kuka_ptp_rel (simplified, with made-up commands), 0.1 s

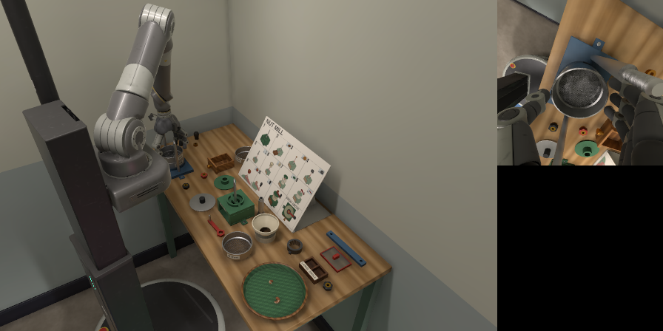R joints -31 48 20 111 -43 30 58, 389 369 898, 0 0 -100, 98 21 0, 111, tips 0 -68 176, 30 59 179, 0 66 178, -30 60 179. Torso joints 898. Camera -253 -948 1863, 52 61 -60, 76 -65 -1

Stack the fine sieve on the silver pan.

PTP_REL {A1 1.73, A2 -2.57, A3 1.40, A4 1.02, A5 0.92, A6 1.91, A7 -2.23}
GRIP(127.8)
SET_thumb({thumb_x 0.0, thumb_y -1.2, thumb_z -0.4})
SET_index({index_x 0.0, index_y 2.4, index_z -0.4})
SET_ring({ring_x 0.0, ring_y 2.3, ring_z -0.4})
